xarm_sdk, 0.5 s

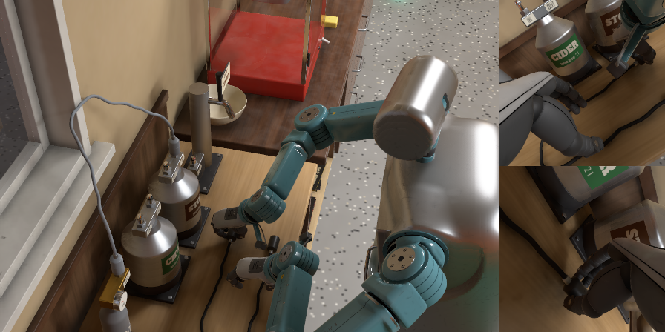R 520 -85 782, 0 -34 -94, 100 0 0, 23, tips 15 24 124, 21 60 125, 4 63 125. L 411 101 842, 0 -24 -97, -100 1 0, 52, tips 15 -13 124, 21 -81 125, 4 -80 126. Base. Camera 196 1080 2148, 17 -71 -68, -97 -24 1
right.set_servo_cartesian([520.0, -84.6, 782.4, 179.8, 19.9, 89.9])
right.set_gripper_position(201)
right.move_thumb(15.5, 23.9, 124.4)
right.move_index(21.0, 60.4, 125.5)
right.move_middle(4.0, 62.6, 124.8)
left.set_servo_cartesian([411.1, 101.4, 841.6, -180.0, -13.7, -90.7])
left.set_gripper_position(460)
left.move_thumb(15.2, -13.4, 124.3)
left.move_index(20.9, -80.6, 125.3)
left.move_middle(4.0, -80.0, 125.6)
base.move(0.0, 0.0, 0.0)

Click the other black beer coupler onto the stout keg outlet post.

right.set_servo_cartesian([519.9, -84.5, 889.2, 179.8, 19.9, 89.8])
right.set_gripper_position(49)
right.move_thumb(17.4, 49.8, 116.0)
right.move_index(20.5, 43.6, 118.2)
right.move_middle(3.9, 54.3, 121.5)
left.set_servo_cartesian([410.0, 53.3, 832.8, -180.0, -13.7, -90.7])
left.set_gripper_position(461)
left.move_thumb(15.0, -12.7, 124.5)
left.move_index(20.9, -80.5, 125.3)
left.move_middle(4.1, -80.1, 125.7)
